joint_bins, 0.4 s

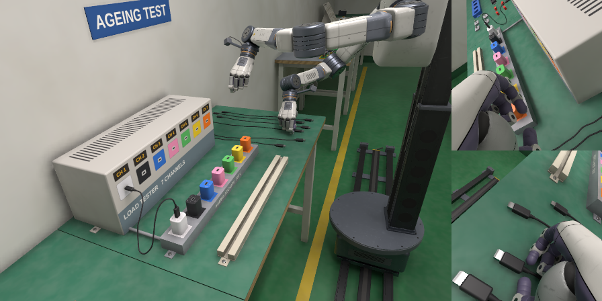R joints 39 2 -65 74 60 -62 -32, 426 159 -5, -12 1 -99, 4 100 0, 8, tips 18 30 106, 18 63 107, 6 44 74, -10 41 66, -21 39 59. L joints 85 35 -91 81 54 -105 130, 642 285 215, 13 -1 -99, -10 -100 0, 10, tips 18 -29 106, 18 -65 108, 6 -43 74, -10 -41 66, -22 -39 59. Torso joints 757. Base. Camera 265 1409 608, 32 -81 -49, -94 -33 -7

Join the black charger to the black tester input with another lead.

128 128 128 128 128 128 128 3 128 128 128 128 126 129 128 128 128 128 128 128 128 128 128 128 128 128 128 128 128 128 27 128 128 128 128 128 128 128 128 128 128 128 128 128 128 128 128 128 128 128
